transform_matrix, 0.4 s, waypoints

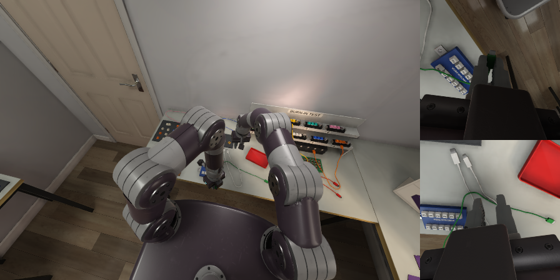R 546 -32 146, 5 1 -100, 26 -96 1, 21. L 290 57 125, -1 -2 -100, -75 66 0, 11. Base. Camera 15 16 905, 57 13 -81, 22 -98 0
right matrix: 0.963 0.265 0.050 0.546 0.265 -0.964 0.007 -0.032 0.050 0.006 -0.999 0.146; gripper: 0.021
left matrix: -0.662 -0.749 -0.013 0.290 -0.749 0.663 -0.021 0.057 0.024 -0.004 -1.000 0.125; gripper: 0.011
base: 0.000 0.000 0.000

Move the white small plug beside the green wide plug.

right matrix: 0.905 0.421 0.058 0.571 0.420 -0.907 0.029 0.016 0.065 -0.002 -0.998 0.088
left matrix: -0.662 -0.749 -0.013 0.290 -0.749 0.663 -0.021 0.057 0.025 -0.004 -1.000 0.126; gripper: 0.000
